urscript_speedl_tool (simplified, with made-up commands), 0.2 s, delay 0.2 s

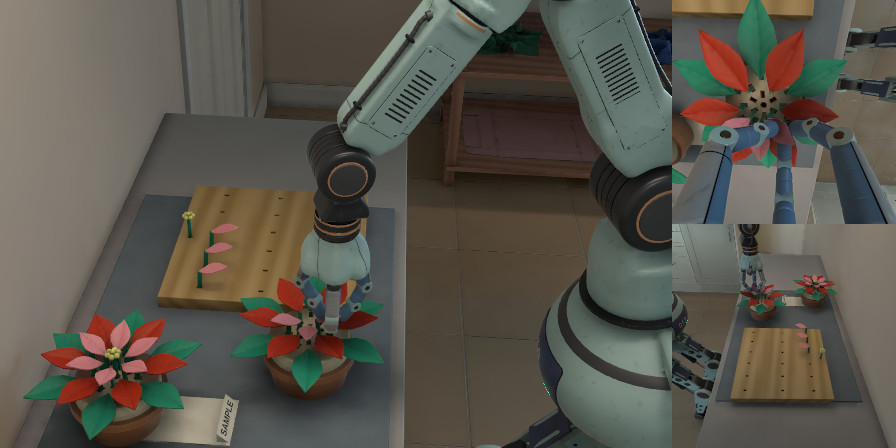R 12 836 940, -2 100 2, 85 3 -53, 15, tips 0 -16 145, 14 8 145, -13 8 145. Base. Camera 976, 1 59 81, 100 -2 0

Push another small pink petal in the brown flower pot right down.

speedl(in_tool([0.000, 0.000, 0.000, 0.00, 0.00, 0.00]), a=5)
rq_move(219)
set_thumb([0.000, -0.005, 0.001])
set_index([0.006, 0.001, 0.002])
set_middle([-0.006, 0.005, 0.001])
set_base([0.000, 0.000, 0.00])
